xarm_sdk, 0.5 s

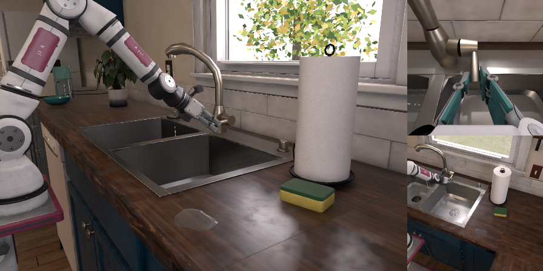R 951 -41 982, 79 -1 -62, -1 -100 0, 19. Camera 306 -982 1228, 52 82 -24, 84 -54 -2
arm.set_servo_cartesian([950.5, -41.0, 982.1, 179.6, -52.0, -0.3])
arm.set_gripper_position(137)

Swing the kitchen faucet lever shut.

arm.set_servo_cartesian([949.7, -40.1, 966.3, 178.8, -54.5, -0.5])
arm.set_gripper_position(68)
